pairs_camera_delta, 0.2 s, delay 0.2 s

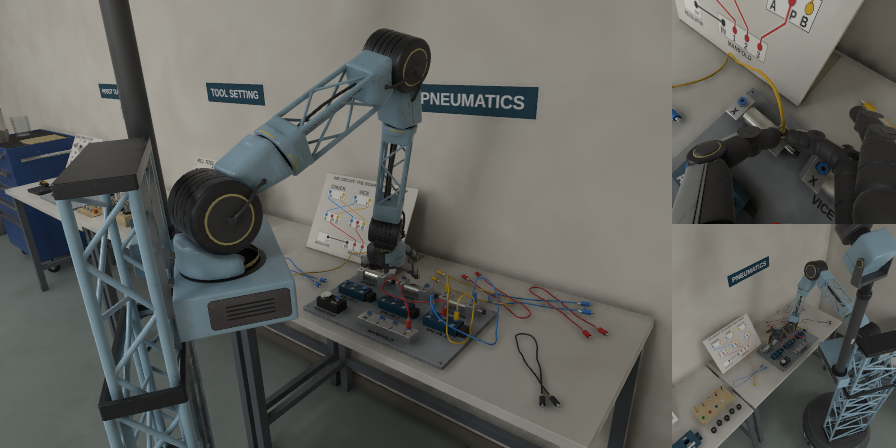R 160 137 1600, 9 44 89, 100 -3 -9, 5, tips 0 -16 158, 30 94 176, 0 12 161, -30 94 176. Camera 795, -6 -93 -37

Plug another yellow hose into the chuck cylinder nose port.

position x=+0 y=+6 z=+3 rotation rx=-0.3 ry=+0.0 rz=+0.1 grip=-5 thumb thumb_x=+0 thumb_y=+16 thumb_z=-10 index index_x=+0 index_y=+0 index_z=+0 middle middle_x=+0 middle_y=-25 middle_z=-17 ring ring_x=+0 ring_y=-1 ring_z=+0
